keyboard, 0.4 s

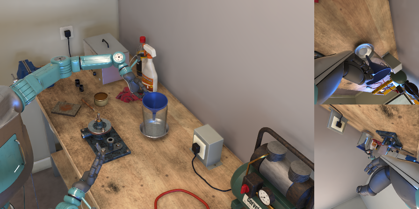R -193 1047 1044, 41 -85 35, 12 42 90, 50, tips 15 14 124, 21 79 125, 4 79 125. L -31 1067 1516, 61 -9 -79, -5 -100 7, 0, tips 16 -36 125, 24 -47 125, 3 -49 125. Camera 1269, 1 60 80, 100 -2 0

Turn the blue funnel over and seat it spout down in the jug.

L> a2 f26 k7 l3
